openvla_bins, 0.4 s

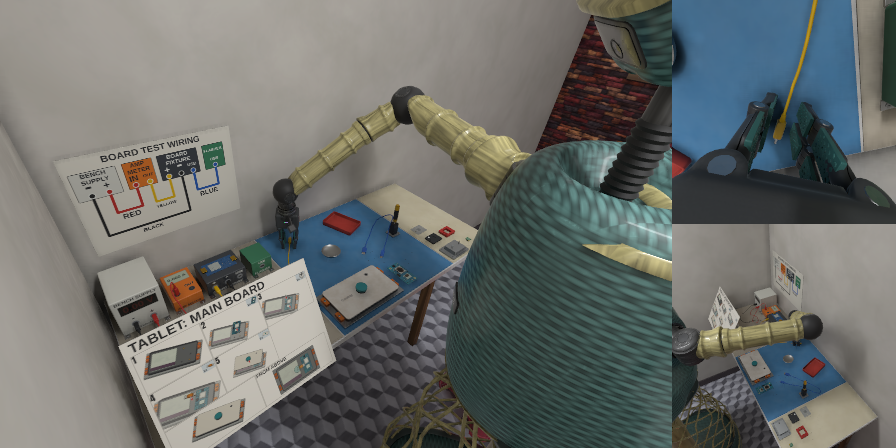R -177 65 1310, -4 75 66, -100 -1 -5, 29. Base. Camera 853, 4 -81 -59

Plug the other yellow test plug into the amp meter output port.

128 128 128 128 128 128 0 128 128 128
